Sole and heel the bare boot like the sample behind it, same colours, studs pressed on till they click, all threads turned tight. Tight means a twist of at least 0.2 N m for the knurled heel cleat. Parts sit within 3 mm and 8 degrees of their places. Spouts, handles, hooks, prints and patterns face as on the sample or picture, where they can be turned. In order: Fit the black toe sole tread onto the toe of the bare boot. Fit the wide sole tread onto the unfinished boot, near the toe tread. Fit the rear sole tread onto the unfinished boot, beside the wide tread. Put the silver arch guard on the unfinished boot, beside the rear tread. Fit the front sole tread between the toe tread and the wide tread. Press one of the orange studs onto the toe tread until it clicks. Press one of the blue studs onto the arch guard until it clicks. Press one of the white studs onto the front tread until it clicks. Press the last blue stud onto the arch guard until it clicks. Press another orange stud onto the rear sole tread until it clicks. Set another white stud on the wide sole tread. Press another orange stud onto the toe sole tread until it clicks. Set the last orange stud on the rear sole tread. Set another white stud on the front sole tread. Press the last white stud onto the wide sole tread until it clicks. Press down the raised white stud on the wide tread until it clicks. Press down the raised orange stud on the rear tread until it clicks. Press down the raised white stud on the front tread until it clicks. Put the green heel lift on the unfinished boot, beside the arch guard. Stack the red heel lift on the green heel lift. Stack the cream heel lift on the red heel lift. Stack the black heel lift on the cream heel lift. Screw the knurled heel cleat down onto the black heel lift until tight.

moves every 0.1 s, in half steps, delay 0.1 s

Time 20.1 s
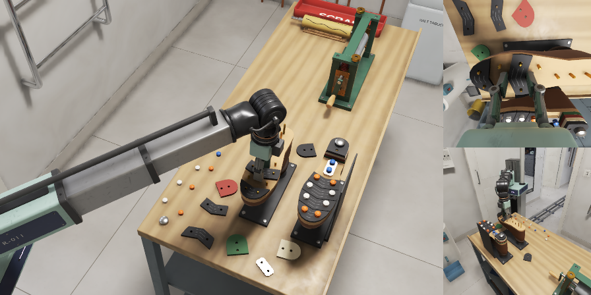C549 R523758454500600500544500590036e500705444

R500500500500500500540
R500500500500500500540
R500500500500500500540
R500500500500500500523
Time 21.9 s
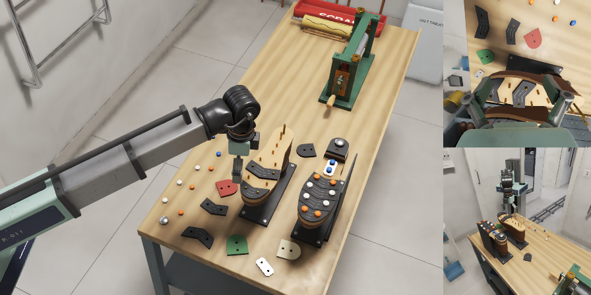C549 R504758456500600501504499600094e482705444

R430570510499414499500
R445580508500414500500
R456586508500414500500
R466592507500412500500
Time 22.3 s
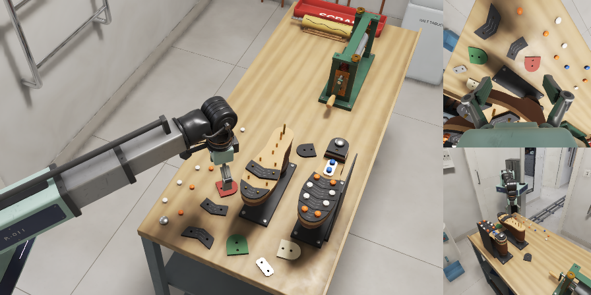C549 R494768457501600500463500593094e473712445

R476596506500412500500
R487600501500416500500
R497600500500422500500
R501594499500436500500
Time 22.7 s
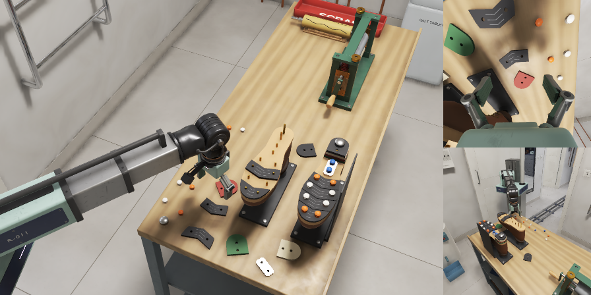C549 R491785458500600501421500561094e469729446

R504582499500454500500
R504556499500474500500
R503530500
hold
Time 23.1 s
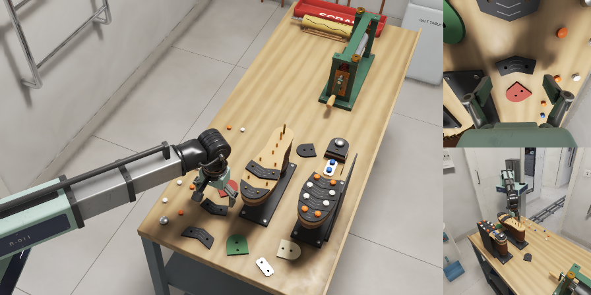C549 R491796458500600501410500544094e469738445

hold
hold
R500516497500498500500
R500532494497498500500
R500540494
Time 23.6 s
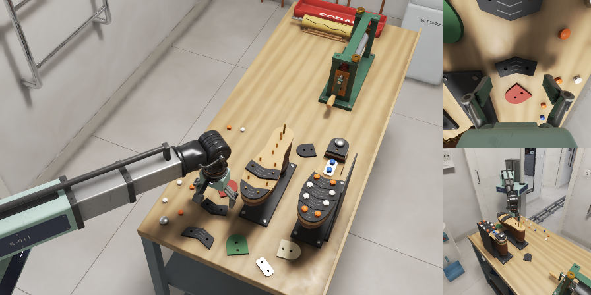C549 R491797458500600501410500543094e469739445

R502534496
R501522499
hold
hold
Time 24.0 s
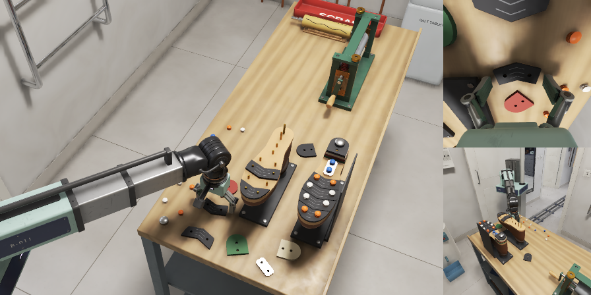C549 R491802457500600499410500543094e470743445

R500500500
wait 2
R500500500500500500460
R500500500500500500460
R500500500500500500460
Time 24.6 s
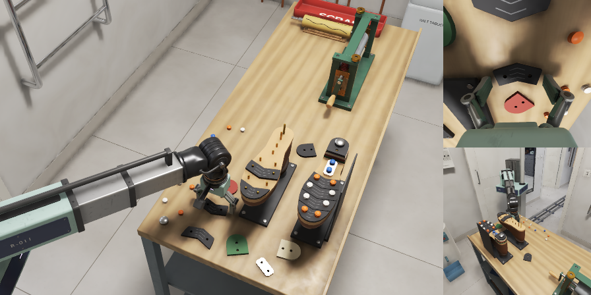C549 R491803457500600499410500543089e470744445

R500500500500500500460
R500500500500500500490
R500500500500500500490
R500488500500500500490
R500466503
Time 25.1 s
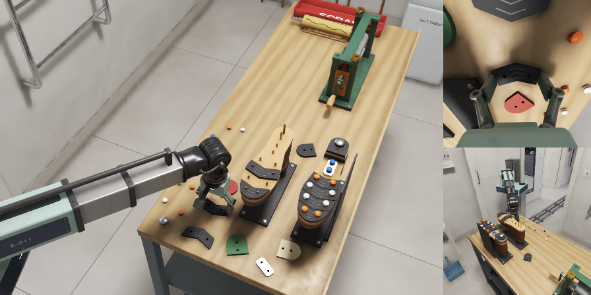C549 R491803457500600499410500543079e470743445

R500432508
R501398518
R503372527
R506358536
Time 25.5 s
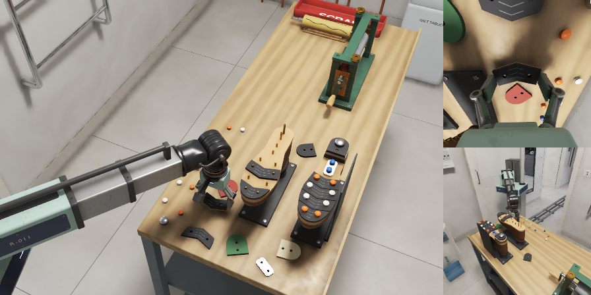C549 R491794458500600499410500543079e470736446

R514354542
R523354545
R537364542499500501500
R554380534
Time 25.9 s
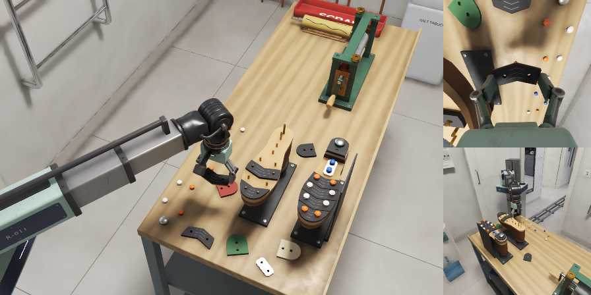C549 R494768465500600499410501543079e473712454

R580406521
R607432509
R626458497
R636482488501498499500
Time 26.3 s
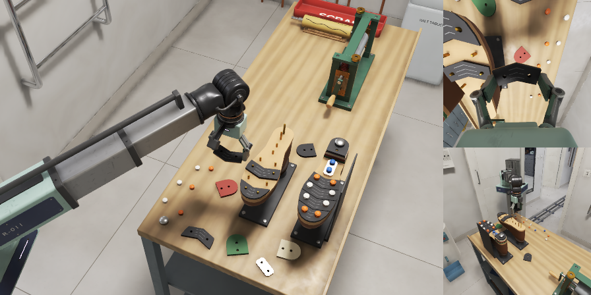C549 R507753468500600499410500543079e488700457

R625502484
R601518485
R565522491501500499500
R534520495
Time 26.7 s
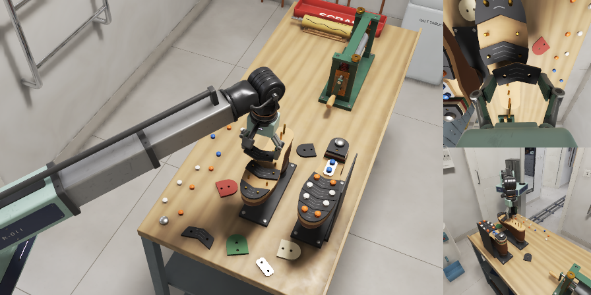C549 R526754466500600499409500542079e505701455

hold
hold
hold
R500502500
